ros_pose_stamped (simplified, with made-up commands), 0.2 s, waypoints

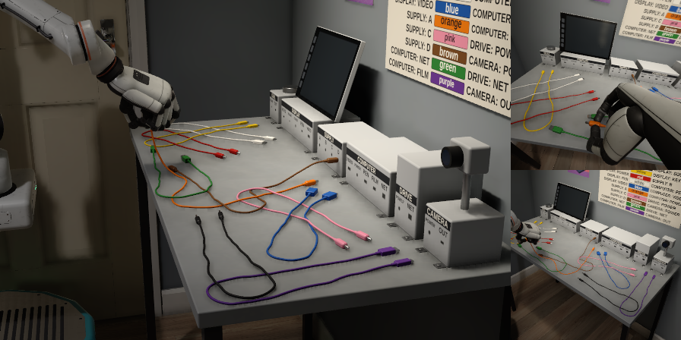R 492 -214 887, 6 41 -91, 98 -19 -2, 0, tips 25 53 154, 26 79 156, 10 64 89, -14 61 80, -31 60 72. Base. Camera 325 -1906 1327, 23 92 -31, 97 -24 -1
pose: {position: {x: 0.4923, y: -0.2137, z: 0.8875}, orientation: {x: -0.755, y: -0.620, z: -0.158, w: 0.143}}
gripper: {position: 0.0000}
thumb: {thumb_x: 0.0246, thumb_y: 0.0525, thumb_z: 0.1537}
index: {index_x: 0.0260, index_y: 0.0791, index_z: 0.1556}
middle: {middle_x: 0.0095, middle_y: 0.0645, middle_z: 0.0887}
ring: {ring_x: -0.0142, ring_y: 0.0607, ring_z: 0.0796}
little: {little_x: -0.0311, little_y: 0.0596, little_z: 0.0722}
base: {forward: 0.0000, left: 0.0000, turn_left: 0.000}

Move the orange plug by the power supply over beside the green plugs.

pose: {position: {x: 0.5000, y: -0.1877, z: 0.8530}, orientation: {x: -0.791, y: -0.573, z: -0.167, w: 0.133}}
gripper: {position: 0.0004}
thumb: {thumb_x: 0.0266, thumb_y: 0.0695, thumb_z: 0.1457}
index: {index_x: 0.0290, index_y: 0.0631, index_z: 0.1466}
middle: {middle_x: 0.0095, middle_y: 0.0645, middle_z: 0.0886}
ring: {ring_x: -0.0144, ring_y: 0.0611, ring_z: 0.0792}
little: {little_x: -0.0302, little_y: 0.0590, little_z: 0.0725}
base: {forward: 0.0000, left: -0.0001, turn_left: 0.000}
